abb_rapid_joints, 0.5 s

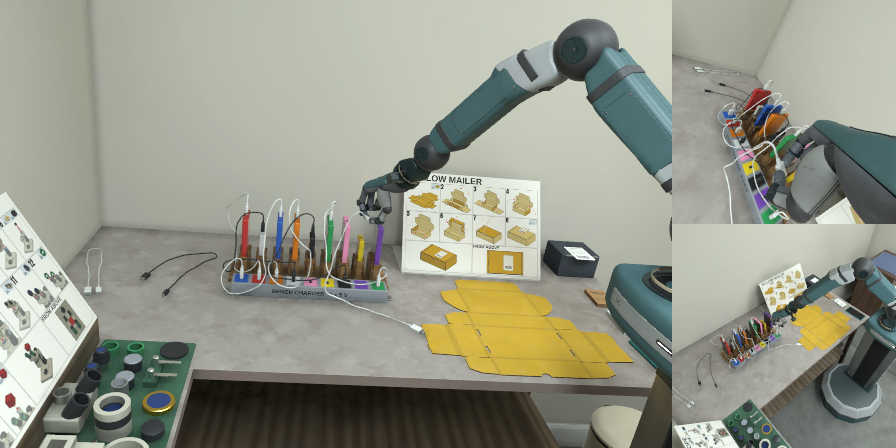R joints 49 42 96 2 12, 503 -474 238, 14 3 -99, 52 -85 4, 2, tips 20 33 107, 18 57 108, 7 45 63. Torso joints 767. Base. Camera 699 741 707, -9 -93 -37, -99 6 10
MoveAbsJ [48.8,42.1,95.8,1.9,12.0], vmax, fine, tool0;
g_MoveTo 2.5;
Set_thumb [19.6,33.2,107.0];
Set_index [18.5,56.6,107.7];
Set_middle [6.6,44.8,62.7];
Set_torso [767.3];
Set_base [0.0,0.0,0.0];

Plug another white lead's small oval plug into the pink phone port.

MoveAbsJ [48.7,42.2,95.9,1.3,12.3], vmax, fine, tool0;
g_MoveTo 0.4;
Set_thumb [18.6,40.2,103.0];
Set_index [19.5,49.6,103.7];
Set_middle [6.6,45.8,61.7];
